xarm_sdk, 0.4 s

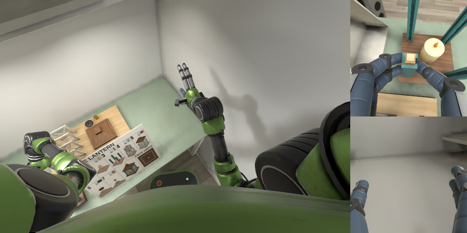R 529 -101 445, 96 25 -7, 7 2 100, 126, tips 0 -75 146, 12 74 147, -12 74 147. L 217 593 143, -61 -34 -71, -47 88 -2, 14, tips 0 16 145, 12 -15 146, -12 -15 147. Base. Head -8 64. Camera 93 -8 977, 43 -6 -90, -14 -99 0
right.set_servo_cartesian([528.7, -100.8, 445.4, 94.3, 0.0, 104.8])
right.set_gripper_position(850)
right.move_thumb(0.0, -74.9, 145.6)
right.move_index(11.5, 73.7, 146.7)
right.move_middle(-11.5, 73.7, 146.7)
left.set_servo_cartesian([217.1, 592.5, 143.1, -178.4, -44.4, -152.9])
left.set_gripper_position(94)
left.move_thumb(0.0, 15.8, 145.3)
left.move_index(11.5, -15.5, 145.8)
left.move_middle(-11.5, -14.9, 146.8)
base.move(0.0, 0.0, 0.0)
head.move(-7.9, 64.0)

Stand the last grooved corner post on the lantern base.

right.set_servo_cartesian([529.1, -99.8, 445.2, 94.3, 0.0, 104.8])
right.move_thumb(0.0, -74.8, 145.6)
right.move_index(11.5, 73.6, 146.8)
right.move_middle(-11.5, 73.6, 146.8)
left.set_servo_cartesian([216.9, 593.1, 159.4, -178.2, -44.3, -153.0])
left.set_gripper_position(154)
left.move_thumb(0.0, 21.0, 145.5)
left.move_index(11.5, -20.3, 146.0)
left.move_middle(-11.5, -19.8, 147.1)
base.move(0.0, -0.1, 0.0)
head.move(-7.9, 63.9)
